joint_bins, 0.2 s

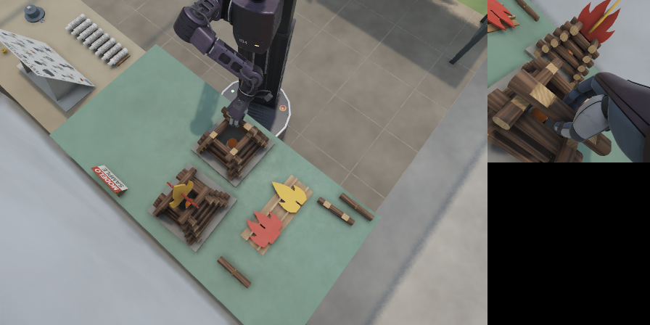R joints 123 -1 -116 104 84 -76 122, 461 85 185, 0 0 -100, 95 -31 0, 21, tips 12 23 104, 20 56 105, 5 56 105, -9 36 47, -18 35 43. Torso joints 612. Base. Camera 939 285 1225, -29 -11 -95, -36 93 0

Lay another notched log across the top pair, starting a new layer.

123 126 130 126 126 123 131 19 128 128 128 128 128 128 128 128 128 128 128 128 128 128 128 128 128 128 128
